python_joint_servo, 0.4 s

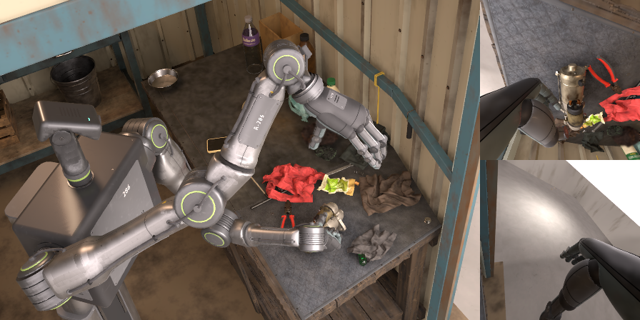R joints 119 1 38 12 -115 31, 704 95 846, 0 0 -100, 100 0 0, 114, tips 18 -13 147, 25 124 148, 5 125 149, -15 125 145, -33 123 122. L joints 19 5 91 -39 -104 -90, 555 454 132, -4 98 -19, -16 18 97, 22, tips 18 -31 148, 17 -90 149, 7 -52 88, -12 -48 78, -26 -47 71. Torso joints 869. Camera 902 -801 1727, -32 64 -70, 94 33 -13
right.servo_j([2.070, 0.023, 0.669, 0.201, -2.003, 0.547])
right.gripper.move(0.114)
right.move_thumb(0.018, -0.013, 0.147)
right.move_index(0.025, 0.124, 0.148)
right.move_middle(0.005, 0.125, 0.149)
right.move_ring(-0.015, 0.125, 0.145)
right.move_little(-0.033, 0.123, 0.122)
left.servo_j([0.324, 0.080, 1.594, -0.679, -1.812, -1.568])
left.gripper.move(0.022)
left.move_thumb(0.018, -0.031, 0.148)
left.move_index(0.017, -0.090, 0.149)
left.move_middle(0.007, -0.052, 0.088)
left.move_ring(-0.012, -0.048, 0.078)
left.move_little(-0.026, -0.047, 0.071)
torso.move(0.869)

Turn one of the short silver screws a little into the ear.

right.servo_j([2.070, 0.023, 0.671, 0.202, -2.005, 0.547])
left.servo_j([0.359, 0.140, 1.503, -0.625, -1.756, -1.516])
left.gripper.move(0.018)
left.move_index(0.018, -0.081, 0.149)
left.move_little(-0.025, -0.047, 0.071)
